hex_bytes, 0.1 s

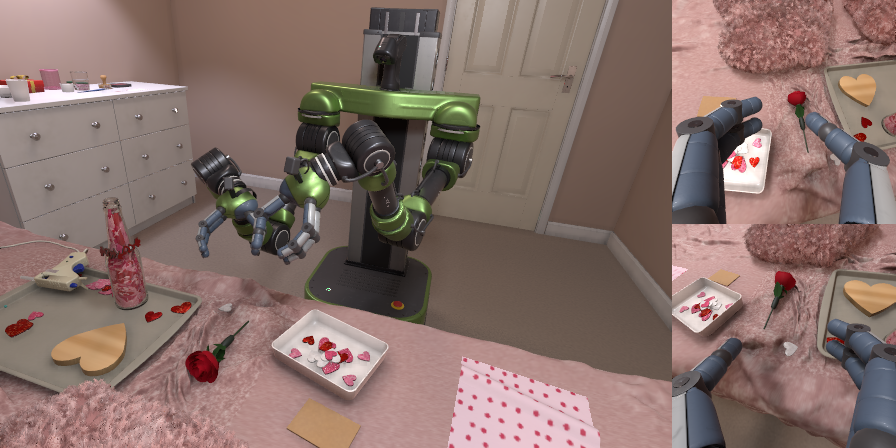R -198 385 680, 5 50 -86, -100 0 -6, 86, tips 0 -52 146, 12 51 147, -12 51 147. L -87 296 537, -41 64 -65, -85 0 53, 43, tips 0 31 146, 12 -30 147, -12 -30 147. Camera 1099, 2 42 91, 100 -5 0

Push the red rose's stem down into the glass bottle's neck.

7BC9167B27F48517F951880080080080080080080080080077486A8A782F7DA7E3A79800800800800800800800800800
